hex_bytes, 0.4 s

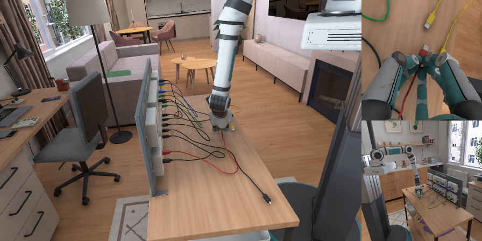R 149 553 917, 13 79 60, 88 19 -44, 9, tips 0 -13 146, 11 -4 145, 7 9 145, -7 11 146, -12 -6 145. Base. Camera 1410, -4 48 87, 100 9 0

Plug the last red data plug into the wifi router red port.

87B80875780F7FC7E8FFF800800800800800800800800800800800800800800800800800800
